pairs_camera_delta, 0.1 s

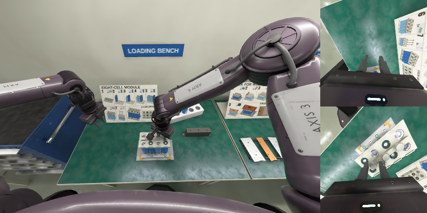R 10 173 605, 0 66 75, -84 -40 36, 30. L -335 96 609, 0 66 75, 32 -71 62, 31. Base. Camera 747, 0 -66 -75

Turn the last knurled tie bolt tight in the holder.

R: position x=+0 y=+0 z=+0 rotation rx=+0.1 ry=+0.0 rz=+0.1 grip=-30 | L: position x=+0 y=+0 z=+0 | base forward=+0 left=+0 turn_left=+0.0
